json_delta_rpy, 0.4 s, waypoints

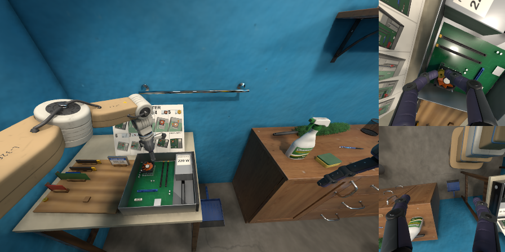R 300 -365 1109, 0 0 -100, 0 100 0, 126, tips 0 -74 146, 0 74 147. L 500 245 871, 0 0 -100, -83 -55 0, 11, tips 0 12 146, 0 -15 146. Base. Camera 107 9 1396, 79 9 -61, 11 -99 0

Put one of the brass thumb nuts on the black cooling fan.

{"right": {"position": {"x": 0.0, "y": 0.1, "z": 0.0}, "rotation": {"roll": 0.0, "pitch": -0.1, "yaw": 0.0}, "index": {"index_x": 0.0, "index_y": -0.1, "index_z": 0.0}}, "left": {"position": {"x": -1.3, "y": -0.1, "z": -1.7}, "grip": 0.00, "thumb": {"thumb_x": 0.0, "thumb_y": -10.5, "thumb_z": -4.2}, "index": {"index_x": 0.0, "index_y": 16.1, "index_z": -6.2}}}
